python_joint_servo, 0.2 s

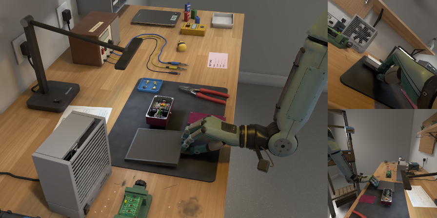R joints -2 65 19 114 -36 -74 -13, 784 266 29, 50 56 -66, 44 49 75, 7, tips 14 33 126, 21 54 126, 4 56 125, -12 50 122, -27 52 109. Torso joints 697. Camera 250 678 652, 68 -43 -60, -53 -85 0
arm.servo_j([-0.035, 1.142, 0.332, 1.995, -0.622, -1.292, -0.230])
arm.gripper.move(0.007)
arm.move_thumb(0.014, 0.033, 0.126)
arm.move_index(0.021, 0.054, 0.126)
arm.move_middle(0.004, 0.056, 0.125)
arm.move_ring(-0.012, 0.050, 0.122)
arm.move_little(-0.027, 0.052, 0.109)
torso.move(0.697)

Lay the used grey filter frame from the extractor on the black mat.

arm.servo_j([-0.060, 1.059, 0.323, 2.013, -0.562, -1.111, -0.193])
arm.gripper.move(0.008)
arm.move_thumb(0.015, 0.033, 0.125)
arm.move_index(0.021, 0.055, 0.125)
arm.move_middle(0.004, 0.057, 0.125)
arm.move_ring(-0.012, 0.051, 0.122)
arm.move_little(-0.027, 0.053, 0.109)
